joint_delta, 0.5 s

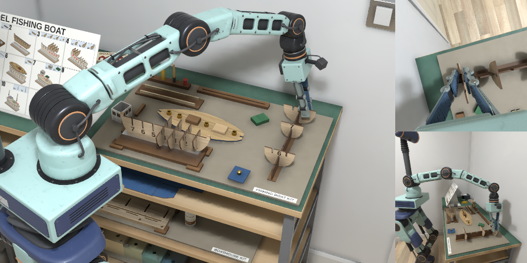R joints 11 73 -9 37 -6 62 63, 730 -236 871, 8 -27 -96, -96 -29 0, 16. Torso joints 378. Camera -630 -931 2017, 60 49 -64, 64 -77 0

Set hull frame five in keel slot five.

R500500500504500494500484
